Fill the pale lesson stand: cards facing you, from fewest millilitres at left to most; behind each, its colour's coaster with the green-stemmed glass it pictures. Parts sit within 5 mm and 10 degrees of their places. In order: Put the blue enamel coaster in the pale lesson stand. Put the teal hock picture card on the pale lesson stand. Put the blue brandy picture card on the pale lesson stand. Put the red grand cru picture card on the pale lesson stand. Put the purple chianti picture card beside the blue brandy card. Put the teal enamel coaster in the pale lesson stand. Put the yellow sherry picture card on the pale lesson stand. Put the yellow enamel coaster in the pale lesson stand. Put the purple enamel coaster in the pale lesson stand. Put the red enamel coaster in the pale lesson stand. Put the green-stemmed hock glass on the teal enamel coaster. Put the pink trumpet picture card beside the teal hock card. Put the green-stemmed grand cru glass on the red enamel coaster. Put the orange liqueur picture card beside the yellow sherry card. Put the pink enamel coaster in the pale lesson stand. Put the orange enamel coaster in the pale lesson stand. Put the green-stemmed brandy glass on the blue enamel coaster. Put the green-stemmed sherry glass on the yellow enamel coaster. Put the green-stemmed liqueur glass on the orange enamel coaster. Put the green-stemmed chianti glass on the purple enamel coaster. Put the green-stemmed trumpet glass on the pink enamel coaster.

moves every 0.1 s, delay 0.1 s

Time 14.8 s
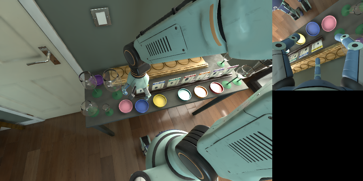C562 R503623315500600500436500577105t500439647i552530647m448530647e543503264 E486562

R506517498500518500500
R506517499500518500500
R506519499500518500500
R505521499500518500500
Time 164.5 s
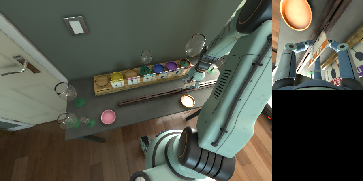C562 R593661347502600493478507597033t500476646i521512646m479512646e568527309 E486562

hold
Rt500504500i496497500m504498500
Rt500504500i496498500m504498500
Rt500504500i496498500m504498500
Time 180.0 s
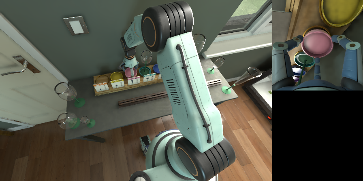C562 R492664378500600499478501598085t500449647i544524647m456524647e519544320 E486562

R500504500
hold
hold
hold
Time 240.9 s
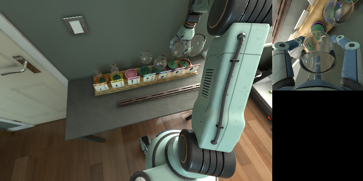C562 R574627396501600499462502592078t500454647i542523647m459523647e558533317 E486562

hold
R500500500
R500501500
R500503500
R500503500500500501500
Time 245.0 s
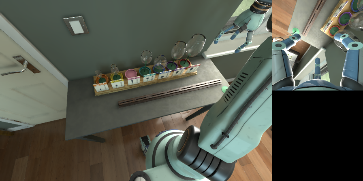C562 R627596366500600499472501596103t500441647i552529647m449530647e576520298 E486562

R545510476500503500500
R545511476
R545512476500502499500
R545513476
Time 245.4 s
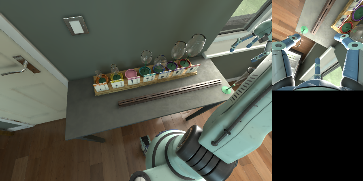C562 R644600356499600499475500597103t500441647i552529647m449530647e583522296 E486562

R544513477499502499500
R540515478
R534517481500501499500
R525517486
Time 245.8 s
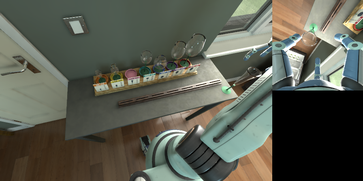C562 R663608345500600499478501597103t500441647i552529647m449530647e595528295 E486562

R516515492
R508513496500501500500
R502511499
R500508500
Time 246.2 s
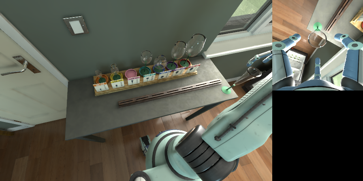C562 R668613342500600499479501598103t500441647i552529647m449530647e598531294 E486562

R500505500
R500503500
hold
hold
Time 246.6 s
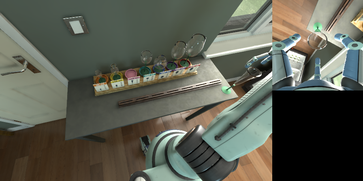C562 R668615343500600499479501598103t500441647i552529647m449530647e599531295 E486562

hold
R499506500t500511500i491495500m509495500
R499513500t500503500i497499500m503498500
R500519500t500507500i492496500m508495500
R500522500t500499500i496498500m504498500
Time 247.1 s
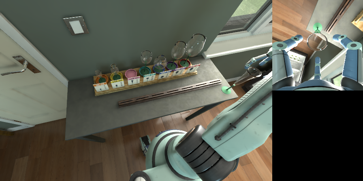C562 R668618343500600499479501598091t500447647i547527647m453527647e599532295 E486562

R500523500t500501500
R499523500t500501500i498499500m502499500
R500519500t500503500
R500517500i496498499m504498499
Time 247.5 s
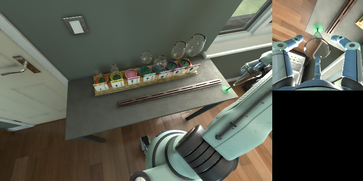C562 R668628343500600499479501598085t500447647i543525647m457525647e601534297 E486562

R500513500t500508499i489493498m511493498
R500508500t500503500i497498500m503498500
R500504500t500501500i503502500m496502500
Rt500498501
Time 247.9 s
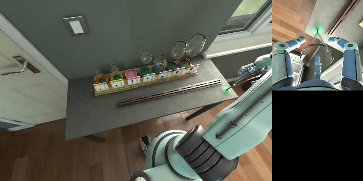C562 R668633342500600499479501598070t500454646i536521646m464521646e602536298 E486562

Rt500498500
Rt500499500
Rt500506499i495497500m505497500
Rt500512500i490494501m511494501
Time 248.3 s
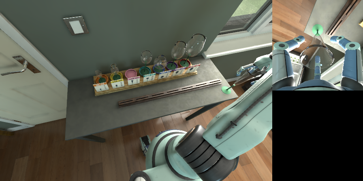C562 R668634343500600499479501598080t500452647i541524646m458524646e602536298 E486562

Rt500512500i490494500m510494500
Rt500512500i490494500m510494500
Rt500512500i489494500m511494500
Rt500512500i490494500m510494500
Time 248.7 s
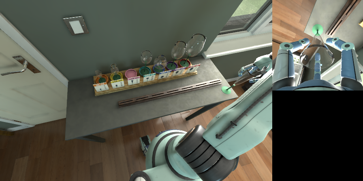C562 R668634343500600499479501598051t500467647i529517647m470517647e602536298 E486562

Rt500512500i490494500m511494500
Rt500502499i497498499m503498499
Rt500506496i490494495m509494495
Rt500511494i484490492m515491492
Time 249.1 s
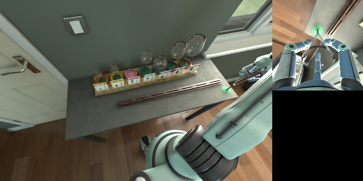C562 R668633343500600499479501598041t500472648i525515648m475515648e602536298 E486562

R500499500i485492493m514492493
R499493500t500509497i489494495m511494496
R498486500
R493476500t500510496i487493494m512493495
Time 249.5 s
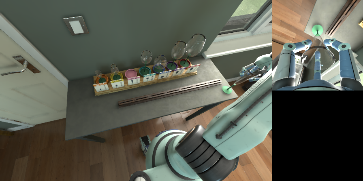C562 R667632343500600499479501598039t500473646i524514646m476514646e602536298 E486562

R486469499t500512496i485492494m514492494
R473467498t500513495i484491493m515491493
R461469497
R453473497
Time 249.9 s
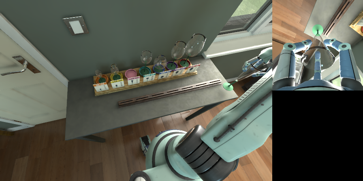C562 R659619342500600499479501598039t500473646i524514646m476514646e595528295 E486562

R449479497
R449484496
R448486496
R446489497
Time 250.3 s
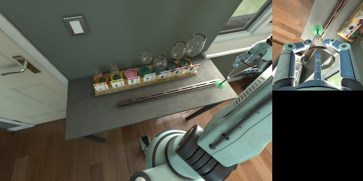C562 R637610341501600499479501598039t500473646i524514646m476514646e579516289 E486562

R446491497
R446492496
R447493496
R446495497
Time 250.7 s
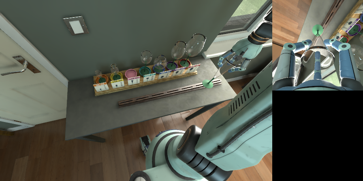C562 R610606340501600499479501598039t500473646i524514646m476514646e561508279 E486562

R445496497
R446496497
R445496497
R446497497
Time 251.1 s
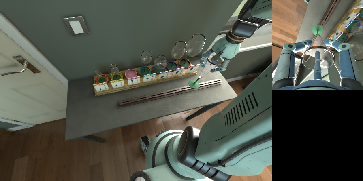C562 R589605339501600499479501598039t500473646i524514646m476514646e553505272 E486562

R446498497
R445497498
R445497499
R445497500
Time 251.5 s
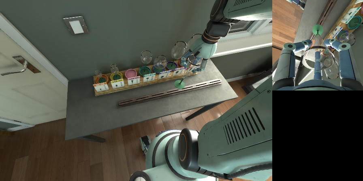C562 R566604339501600499479501598039t500473646i524514646m476514646e548503264 E486562

R445497501
R445497502
R445497503
R445497504
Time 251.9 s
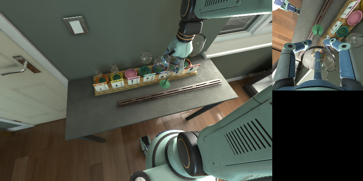C562 R542602339501600499479501598039t500473646i524514646m476514646e546503261 E486562

R446497505i483491493m514490493
R445496508
R445496512
R447495516
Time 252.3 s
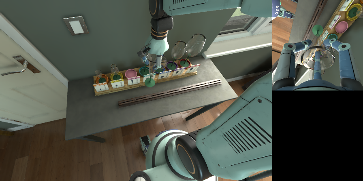C562 R519601342501600499479501598039t500473646i524514646m476513646e544504266 E486562

R450495521
R457494528
R467495535
R478498543
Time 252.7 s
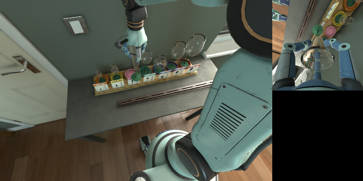C562 R499598353501600499479501598039t500473646i524514646m476513646e537508278 E486562

R484503548
R489514544
R492526535
R495536525
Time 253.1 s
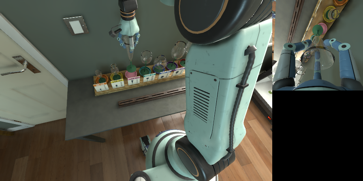C562 R493602372500600498479502598039t500473646i524514646m476513646e529517295 E486562

R497540515
R498536508
R499527503
R500518500
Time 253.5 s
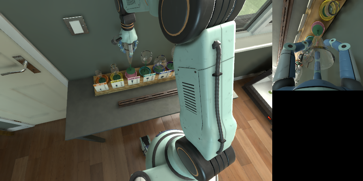C562 R492618378500600499479501598039t500473646i524514646m476513646e526524304 E486562

R501513499
R500508500
R500505500
R500503500
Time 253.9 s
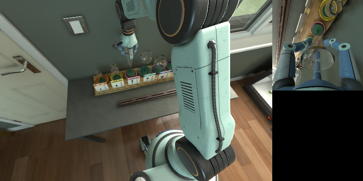C562 R492623378500600499479501598039t500473646i524514646m476513646e525526306 E486562

hold
hold
Ri485490493m516491493
hold
R500501499
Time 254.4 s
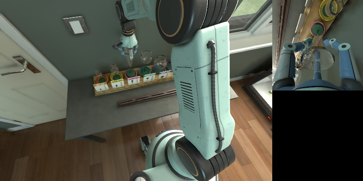C562 R492624378500600499479501598039t500473646i524514646m476513646e525526306 E486562

R501503498
R501504499
R500503500
R500504500
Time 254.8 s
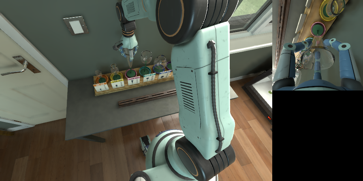C562 R492625378500600499479501598039t500473646i524514646m476514646e525526306 E486562

R500504500
R500504500
R500504500
R500505500
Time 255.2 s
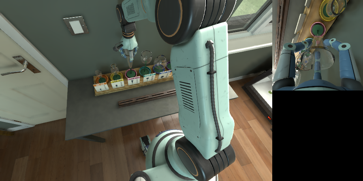C562 R492626378500600499479501598039t500473646i524514646m476514646e524527307 E486562

R500505500
R500504500
R500504500
hold
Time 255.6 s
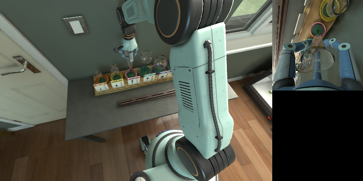C562 R492629378500600499479501598039t500473646i524514646m476514646e524527308 E486562

hold
Ri484491493m514490494
hold
Rt500510496i488493495m511493495
Rt500503499i496498499m504498499
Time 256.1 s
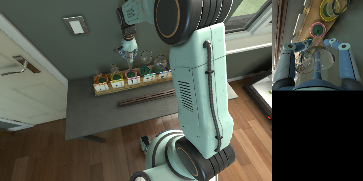C562 R492629378500600499479501598040t500472646i525514646m475514646e524528308 E486562

R500499500t500499500i501500500m499501500
Rt500497500i503501500m498502500
Rt500495500i504502500m496502500
Rt500483500i515509500m485509500
Rt500482500i515509500m484509500
Rm488507500
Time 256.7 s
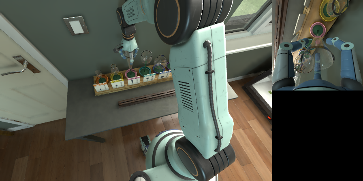C562 R492629378500600499479501598069t500457647i537521647m463521647e524528308 E486562

R500499500
R500494500
R500488500
R501478499
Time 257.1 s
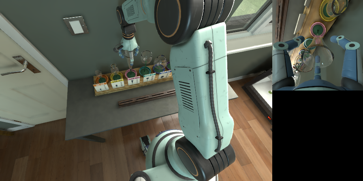C562 R492627378500600499479501598080t500452646i542524646m458524646e524527307 E486562

R502469497
R505459494
R509455489
R516458482
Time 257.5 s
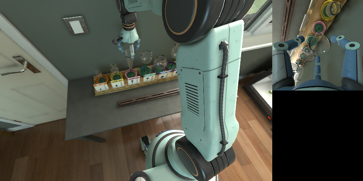C562 R494612376500600499479501598081t500451646i542524646m458524646e527522302 E486562

R522465475
R527475468
R531486463
R533496461
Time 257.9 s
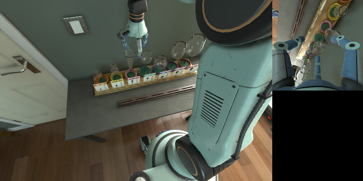C562 R503599363500600500479500598081t500451646i542524646m458524646e534512289 E486562

R534503461
R533507461
R533509461
R533510462
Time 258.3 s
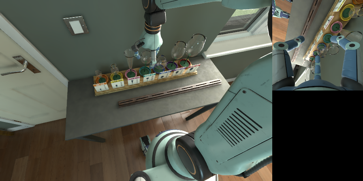C562 R518600346500600500479500598081t500451646i542524646m458524646e542505272 E486562

R532510463
R527509468
R522507474
R516505481
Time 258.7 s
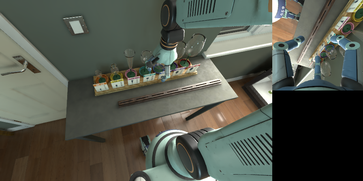C562 R530605331500600499479500598081t500451646i542524646m458524646e547502257 E486562

R510503488
R505502494
R502500498
hold
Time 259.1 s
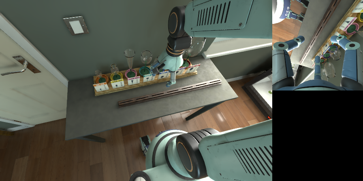C562 R534606326500600499479501598081t500451646i542524646m458524646e548502251 E486562

R500500500
hold
hold
hold
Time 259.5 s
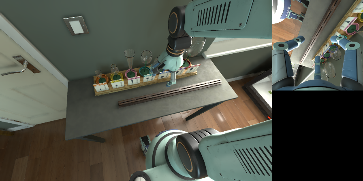C562 R534606326500600499479501598081t500451646i542524646m458524646e548502251 E486562

hold
hold
hold
hold
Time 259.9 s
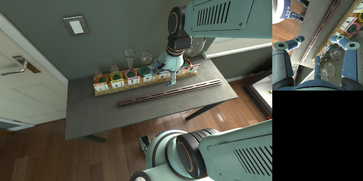C562 R534606326500600499479501598081t500451646i542524646m458524646e548502251 E486562

done
